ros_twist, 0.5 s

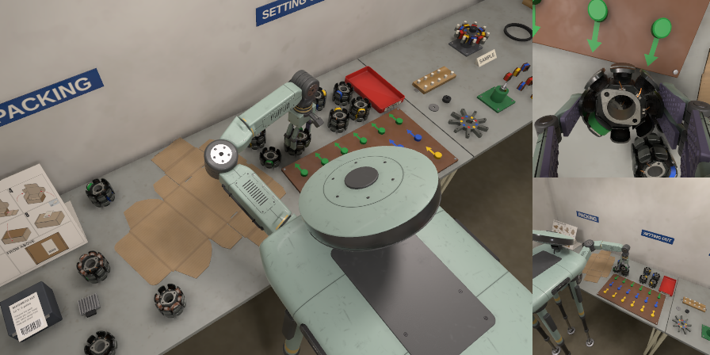R 645 -266 106, 0 1 -100, -23 97 1, 82. Base. Camera -101 362 1225, 48 -31 -82, -55 -84 0

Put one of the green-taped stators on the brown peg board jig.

twist: {linear: {x: -0.105, y: -0.272, z: -0.008}, angular: {x: 0.00, y: 0.01, z: 0.66}}
gripper: {position: 0.072}
cmd_vel: {linear: {x: 0.000, y: 0.000}, angular: {z: 0.000}}
